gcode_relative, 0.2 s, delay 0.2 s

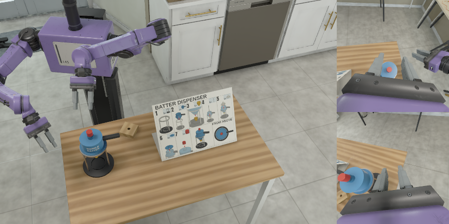R 631 38 1047, 46 56 -68, 78 -63 1, 30. L 510 169 1185, 73 8 -68, 11 -99 0, 50. Base. Camera 1361 629 2132, -67 -9 -74, -13 99 0

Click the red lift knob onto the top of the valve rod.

M2
